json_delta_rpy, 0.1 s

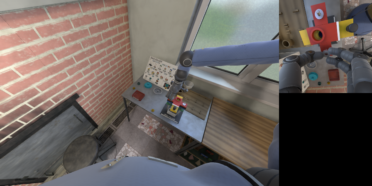R 648 -265 1015, 4 -2 -100, -70 71 -4, 9, tips 0 -17 159, 15 16 161, -15 13 160. Base. Head 2 50. Camera 134 -5 1671, 64 3 -77, 4 -100 0

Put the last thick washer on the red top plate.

{"arm": {"position": {"x": 0.1, "y": -0.3, "z": -1.0}, "grip": 0.00}}
